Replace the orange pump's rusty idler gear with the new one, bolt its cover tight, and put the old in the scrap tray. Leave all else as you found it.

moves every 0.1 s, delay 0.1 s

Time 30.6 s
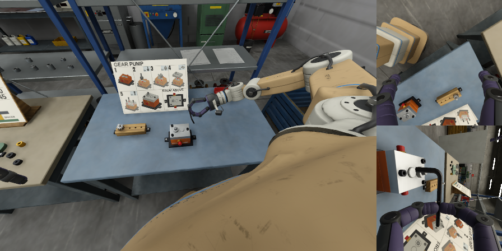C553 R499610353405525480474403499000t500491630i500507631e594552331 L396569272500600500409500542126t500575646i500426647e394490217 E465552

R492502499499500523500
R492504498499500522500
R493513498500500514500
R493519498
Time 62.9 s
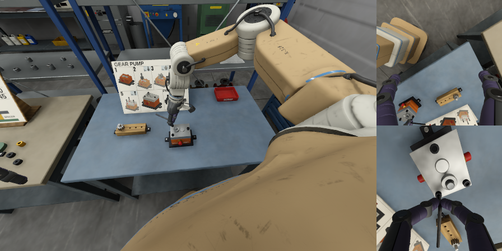C553 R480621346481598500464493407000t500493645i500508646e542529342 L396568272500600500409500542126t500575646i500426647e394490217 E465552

hold
hold
R501499499500500498500
R500499500499500495500
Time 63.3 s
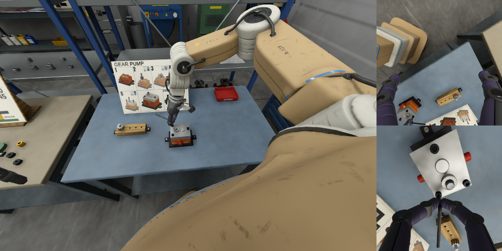C553 R480621346482598500464493407000t500493645i500508646e541529342 L396569272500600500409500542126t500575646i500426647e394490217 E465552

R499500500498500494500
R499502500498500494500
R499504500498500494500
R499504500499500495500
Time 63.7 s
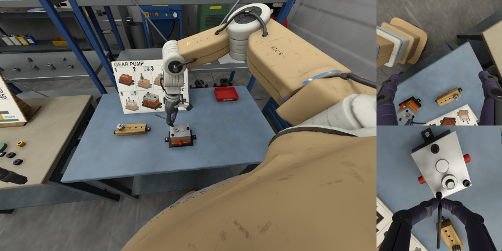C553 R479621347491600496464493407000t500493645i500509646e534528340 L396569272500600500409500542126t500575646i500426647e394490217 E465552

R502499499501500502500
hold
hold
hold
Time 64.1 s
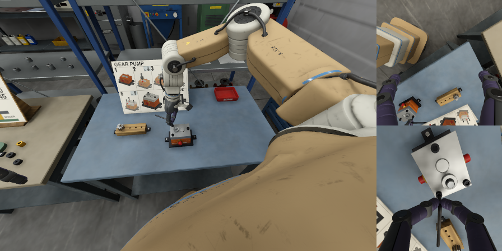C553 R479621346489599497464493407000t500493645i500508646e536528340 L396569272500600500409500542126t500575646i500426647e394490217 E465552

hold
hold
R500498500499500497500
R500495500498500494500
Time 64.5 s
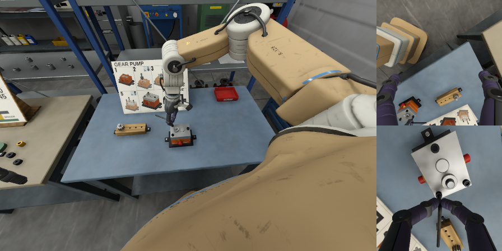C553 R479621346492600496464493407000t500493645i500508646e534528340 L396569272500600500409500542126t500575646i500426647e394490217 E465552

R499491499498500496500
R500487499
R501487499
R502489499
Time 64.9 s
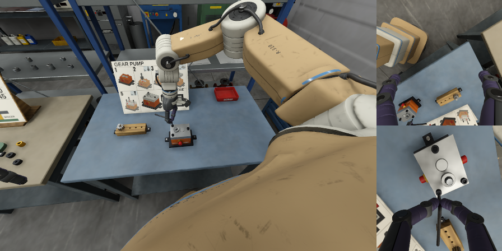C553 R479616346495600495463493407000t500493645i500508646e532526339 L396569272500600500409500542126t500575646i500426647e394490217 E465552

R501493499
R500496499
hold
hold
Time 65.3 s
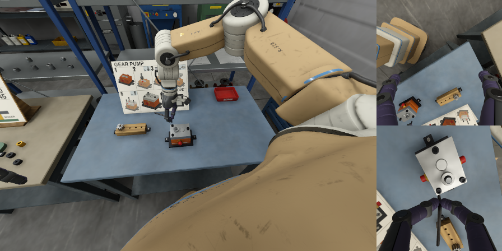C553 R479615347495600495463493407000t500493645i500508646e532525338 L396569272500600500409500542126t500575646i500426647e394490217 E465552

hold
R502499498501501500500
R502500497501502500500
R502502497501502501500
R502503498502501502500
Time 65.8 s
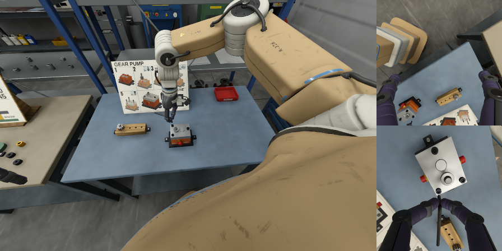C553 R479615346494600496462494408000t500493645i500508646e533525339 L396569272500600500409500542126t500575646i500426647e394490217 E465552

R502504498502501504500
R502504498502500506500
R503504498503500507500
R503504498503500507500
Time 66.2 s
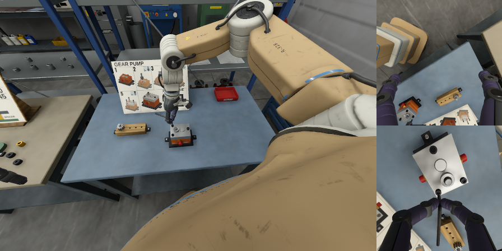C553 R479618346488599499462494408000t500493645i500508646e539527341 L396569272500600500409500542126t500575646i500426647e394490217 E465552

R504504498504500509500
R505504498506500512500
R504503497504500510500
R502502498501500505500
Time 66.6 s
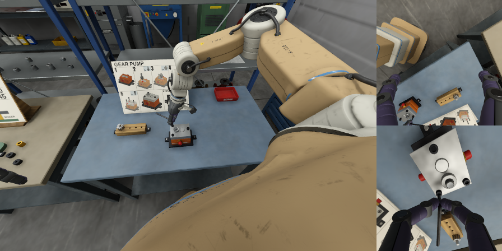C553 R481620345474596506462495408000t500493645i500508646e549530343 L396569272500600500409500542126t500575646i500426647e394490217 E465552

R501501499
hold
R501499498
R502499498500500499500
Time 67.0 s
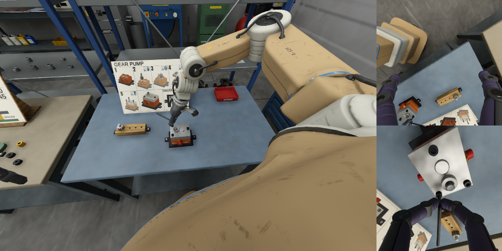C553 R481621345471596506462494408000t500493645i500508646e550531343 L396569272500600500409500542126t500575646i500426647e394490217 E465552

R502499498499500496500
R500499499498500494500
R498500500497500493500
R497500500496500491500
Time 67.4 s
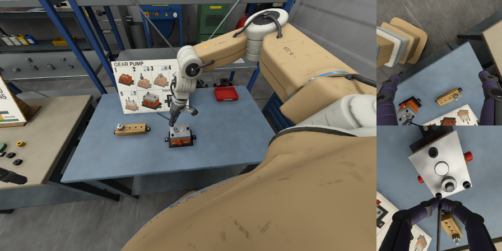C553 R481621345477597504462495408000t500493645i500508646e545530342 L396569272500600500409500542126t500575646i500426647e394490217 E465552

R497500500496500490500
R497500500496500491500
R497500500497500493500
R498501500498500495500
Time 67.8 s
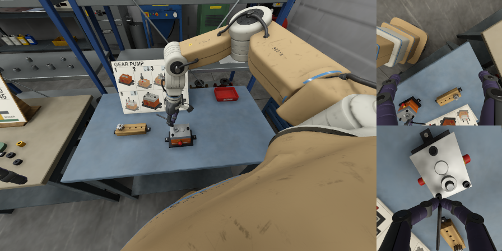C553 R480622346492600497461494408000t500493645i500508646e534529340 L396569272500600500409500542126t500575646i500426647e394490217 E465552

R499500499499500496500
hold
hold
Rt500521488i500466478
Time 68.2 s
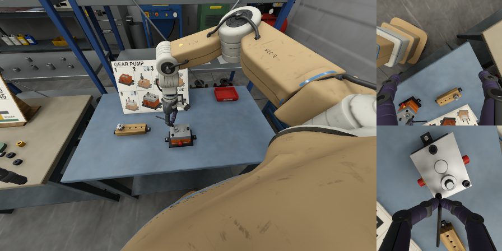C553 R479622346495600496461495408000t500493645i500508646e531529339 L396569272500600500409500542126t500575646i500426647e394490217 E465552

Rt500510495i500483492
Rt500499500i500500501
Rt500498500i500502500
Rt500496500i500504500
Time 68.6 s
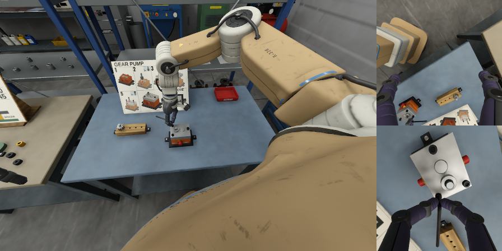C553 R479622346495600496461495408003t500490645i500510647e531529339 L396569272500600500409500542126t500575646i500426647e394490217 E465552

Ri500504499
Rt500497500
Rt500498500i500502500
Rt500498500i500502500
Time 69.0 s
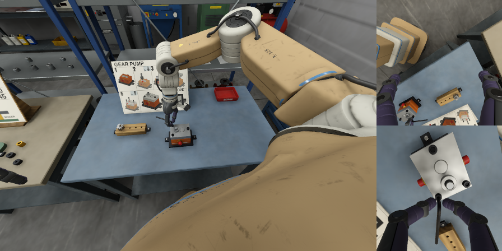C553 R479622346495600496461495408011t500486645i500514646e531529339 L396569272500600500409500542126t500575646i500426647e394490217 E465552

Rt500498501i500502501
hold
R506496497502500498500
R513493493504500496500t500499500
R516493492503500496500
R518496494e509494502
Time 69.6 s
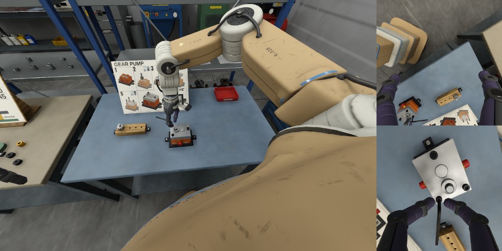C553 R483620344499600500461499408014t500484646i500515647e533527339 L396569272500600500409500542126t500575646i500426647e394490217 E465552

R516498502
R514499510
R506499518
R496498525
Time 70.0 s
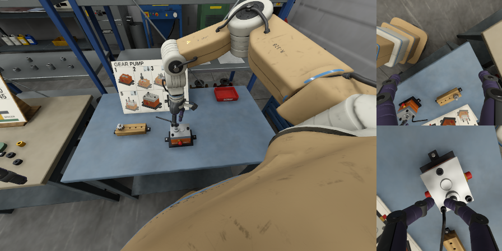C553 R489620347500600500461500408015t500484646i500515647e537526340 L396568272500600500409500542126t500575646i500426647e394490217 E465552

R484498523
R475499517501500500500
R472499507
R472498498
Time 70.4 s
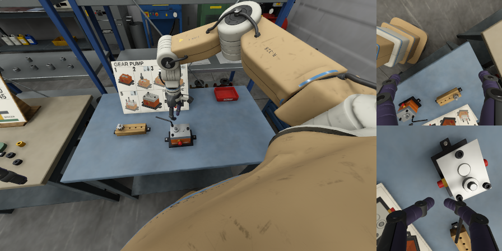C553 R480620356500600499461499408015t500484646i500515647e525528336 L396568272500600500409500542126t500575646i500426647e394490217 E465552

R476498491
R481499487
R486499482501499501500
R489499477500498500500
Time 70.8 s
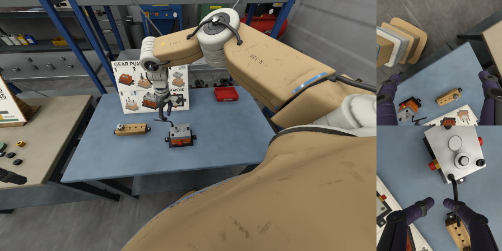C553 R470620352500600500461500408014t500484646i500514646e517530332 L396569272500600500409500542126t500575646i500426647e394490217 E465552

R496498472500498500500i500502501
R504499467500498500500
R516499469500497501500i500502500e515494508
R527499474500497500500i500501500e523495512
